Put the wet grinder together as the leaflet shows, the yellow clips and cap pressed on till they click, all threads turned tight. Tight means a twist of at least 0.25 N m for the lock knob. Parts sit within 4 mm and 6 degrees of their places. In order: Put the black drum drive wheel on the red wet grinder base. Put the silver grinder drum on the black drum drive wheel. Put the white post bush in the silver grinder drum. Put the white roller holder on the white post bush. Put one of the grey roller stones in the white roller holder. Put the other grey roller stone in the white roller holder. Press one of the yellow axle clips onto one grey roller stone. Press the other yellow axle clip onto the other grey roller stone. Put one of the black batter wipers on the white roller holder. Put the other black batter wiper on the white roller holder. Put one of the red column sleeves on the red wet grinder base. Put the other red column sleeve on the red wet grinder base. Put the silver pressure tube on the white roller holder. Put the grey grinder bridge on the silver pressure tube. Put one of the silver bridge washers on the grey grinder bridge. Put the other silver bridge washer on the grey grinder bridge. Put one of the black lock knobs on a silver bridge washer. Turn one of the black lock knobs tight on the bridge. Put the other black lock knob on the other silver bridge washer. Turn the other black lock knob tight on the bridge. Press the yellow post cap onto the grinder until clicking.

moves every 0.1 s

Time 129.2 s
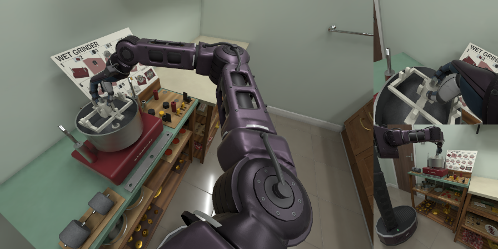C549 R430581343480594472406490532023t513520604i519557605m506555606r491536547l482535543e527547338 E451548

R501534498
R500528498500501500500e502508500
R500522498
R500515498
R500509498
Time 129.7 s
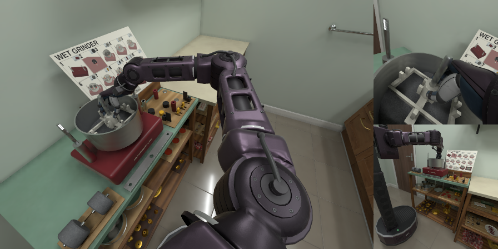C549 R430593343480594472406490533023t513520604i519558605m506555606r491536547l482535543e527551338 E451548

R500504499
hold
hold
Rt501514497i499490497
hold
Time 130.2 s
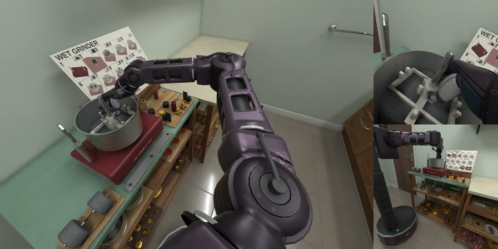C549 R430595343480594472406490533023t513520604i519557605m506555606r491536547l482535543e527551338 E451548

E508500
E531499
E564497
E596495
E615494
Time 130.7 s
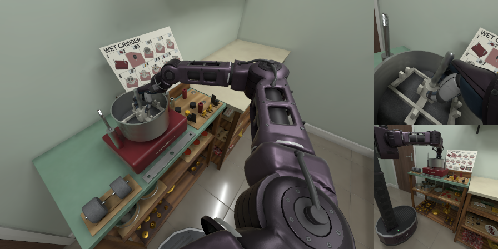C548 R465595357473594478419490558023t513520604i519557605m506555606r491536547l482535543e556552327 E467547

E617494
E600495
E568497
hold
hold
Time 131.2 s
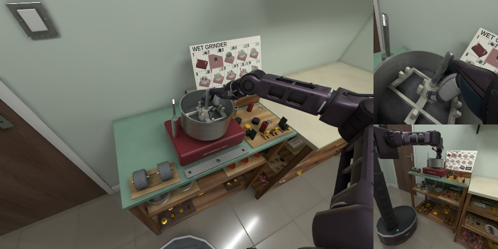C547 R521596360467594491450490586023t513520604i519557605m506555606r491536547l482535543e592552294 E492546

hold
hold
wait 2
Rt502514497i499492498
Rt501506499i500496499m500498499
R499498498t500499500i500501500m500501500
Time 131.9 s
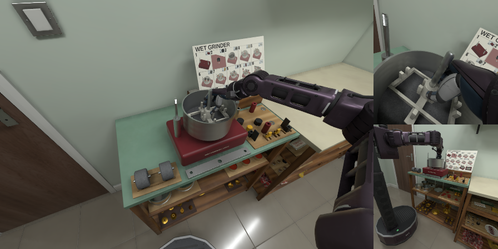C547 R523596360467594492451490587024t513519604i520558605m506555606r491536547l482535543e592552293 E492546

R499497498t500497500i500503500m500503500
R499491499t500496500i500504500m500504500
R499483499t500488500i500513500m500516500r500500501l500500501
R499472499t500478500i500523500m500525499r500498505l500498505
R499460499t500479500i500520500m500523499r500499503l500499504
